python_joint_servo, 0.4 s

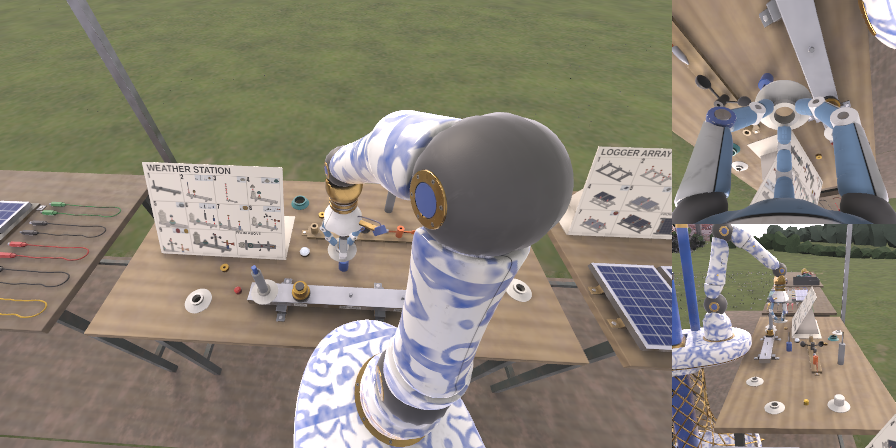R joints 9 5 13 126 -2 49 -101, 394 19 194, 0 -1 -100, -28 96 -1, 30, tips 0 -22 146, 20 12 147, -20 12 147. Torso joints 585. Base. Head -14 50. Camera 14 132 754, 62 -16 -77, -25 -97 0
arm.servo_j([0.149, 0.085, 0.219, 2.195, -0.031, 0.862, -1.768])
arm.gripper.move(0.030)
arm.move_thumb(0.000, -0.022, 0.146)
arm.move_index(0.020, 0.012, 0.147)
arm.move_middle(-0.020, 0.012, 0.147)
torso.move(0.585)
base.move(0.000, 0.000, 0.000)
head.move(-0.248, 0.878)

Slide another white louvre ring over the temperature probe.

arm.servo_j([-0.001, 0.116, 0.350, 2.096, -0.042, 0.936, -1.745])
arm.gripper.move(0.015)
arm.move_thumb(0.000, -0.008, 0.141)
arm.move_index(0.002, -0.001, 0.137)
arm.move_middle(-0.002, 0.001, 0.137)
head.move(-0.245, 0.879)
